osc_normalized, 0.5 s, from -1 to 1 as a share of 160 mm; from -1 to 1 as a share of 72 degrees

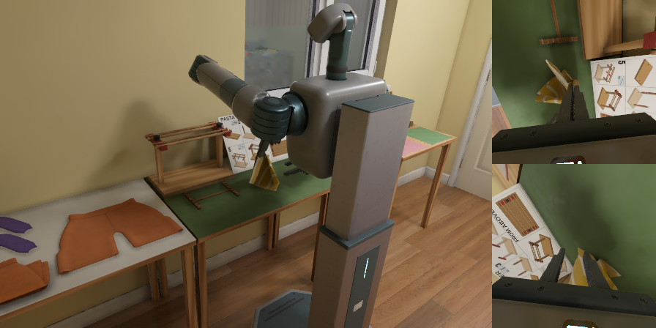R 456 -197 845, 77 16 -62, -58 57 -58, 44. L 487 -52 951, 41 -1 -91, 91 -2 41, 3. Base. Camera -695 867 1622, 73 -52 -44, -57 -82 2

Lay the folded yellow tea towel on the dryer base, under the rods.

[-0.294, 0.143, -0.020, 0.237, -0.123, -0.121, 0.31, 0.000, 0.000, 0.000, 0.000, 0.000, 0.000, 0.97, 0.000, 0.000, 0.000]
